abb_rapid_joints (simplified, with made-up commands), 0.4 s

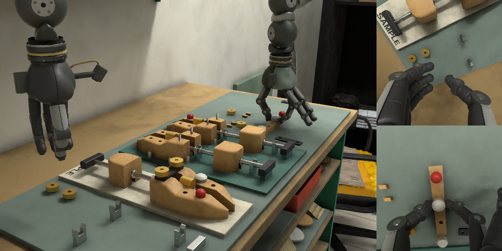R joints 98 53 -124 112 -63 -5 -33, 453 -295 936, 0 0 -100, -100 0 0, 19, tips 0 -21 145, 23 99 132, 0 17 146, -23 100 131. L joints 105 44 -118 81 -74 13 98, 596 350 1039, 0 0 -100, -88 47 0, 20, tips 0 19 145, 23 -18 147, 0 -18 147, -23 -18 147. Torso joints 848. Base. Camera 52 790 1320, 51 -79 -34, -84 -54 1
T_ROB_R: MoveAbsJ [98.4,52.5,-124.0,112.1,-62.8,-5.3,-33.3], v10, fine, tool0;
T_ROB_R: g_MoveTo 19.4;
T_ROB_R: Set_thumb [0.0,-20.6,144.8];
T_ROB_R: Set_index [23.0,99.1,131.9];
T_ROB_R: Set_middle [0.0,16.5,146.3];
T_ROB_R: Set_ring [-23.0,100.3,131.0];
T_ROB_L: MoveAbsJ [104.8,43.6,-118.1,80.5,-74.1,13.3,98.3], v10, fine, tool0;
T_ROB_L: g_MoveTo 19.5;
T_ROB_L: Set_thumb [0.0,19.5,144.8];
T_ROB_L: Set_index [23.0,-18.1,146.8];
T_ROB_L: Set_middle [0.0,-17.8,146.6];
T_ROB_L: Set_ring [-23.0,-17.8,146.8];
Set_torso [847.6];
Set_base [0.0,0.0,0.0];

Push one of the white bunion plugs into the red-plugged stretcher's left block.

T_ROB_R: MoveAbsJ [104.7,50.0,-122.3,114.0,-66.9,0.5,-46.5], v150, fine, tool0;
T_ROB_R: g_MoveTo 4.4;
T_ROB_R: Set_thumb [0.0,-12.3,142.0];
T_ROB_R: Set_index [23.0,89.1,139.5];
T_ROB_R: Set_middle [0.0,3.8,141.5];
T_ROB_R: Set_ring [-23.0,89.5,139.1];
T_ROB_L: MoveAbsJ [104.9,43.6,-118.1,80.4,-74.2,13.5,98.1], v10, fine, tool0;
T_ROB_L: g_MoveTo 19.4;
T_ROB_L: Set_thumb [0.0,19.2,145.1];
T_ROB_L: Set_index [23.0,-18.2,146.8];
T_ROB_L: Set_middle [0.0,-17.3,146.9];
T_ROB_L: Set_ring [-23.0,-17.9,146.8];
Set_torso [846.4];
